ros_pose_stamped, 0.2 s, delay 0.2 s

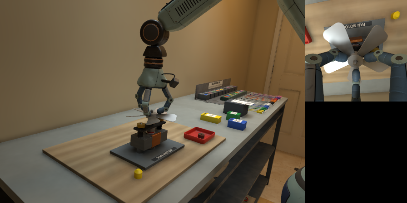R 472 144 144, -1 -1 -100, 61 80 -1, 39, tips 0 -28 133, 24 14 133, -23 13 132. Base. Camera 44 697 353, 59 -77 -24, -78 -62 7
pose: {position: {x: 0.4718, y: 0.1442, z: 0.1436}, orientation: {x: -0.320, y: -0.947, z: 0.005, w: 0.002}}
gripper: {position: 0.0391}
thumb: {thumb_x: 0.0000, thumb_y: -0.0281, thumb_z: 0.1328}
index: {index_x: 0.0240, index_y: 0.0138, index_z: 0.1329}
middle: {middle_x: -0.0235, middle_y: 0.0132, middle_z: 0.1325}
base: {forward: 0.0000, left: 0.0000, turn_left: 0.000}

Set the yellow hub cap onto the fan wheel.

pose: {position: {x: 0.4718, y: 0.1442, z: 0.1627}, orientation: {x: -0.320, y: -0.947, z: 0.005, w: 0.002}}
gripper: {position: 0.0397}
thumb: {thumb_x: 0.0000, thumb_y: -0.0278, thumb_z: 0.1329}
index: {index_x: 0.0239, index_y: 0.0135, index_z: 0.1328}
middle: {middle_x: -0.0235, middle_y: 0.0128, middle_z: 0.1325}
